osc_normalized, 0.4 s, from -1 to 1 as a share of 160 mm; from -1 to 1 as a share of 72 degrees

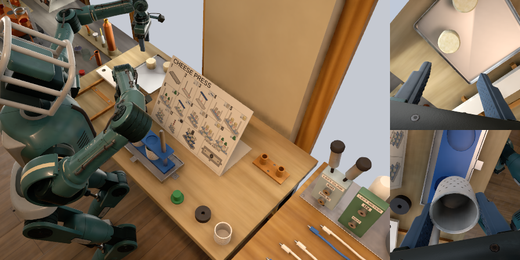R 297 76 196, -1 -1 -100, -50 -86 1, 57. L 419 535 154, -1 0 -100, -42 -91 1, 64. Base. Camera 305 -825 1213, 16 60 -78, 97 -25 0

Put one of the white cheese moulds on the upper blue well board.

[0.047, 0.080, -0.142, 0.000, 0.000, 0.000, 0.15, 0.000, 0.000, 0.000, 0.000, 0.000, 0.000, -0.17, 0.000, 0.000, 0.000]
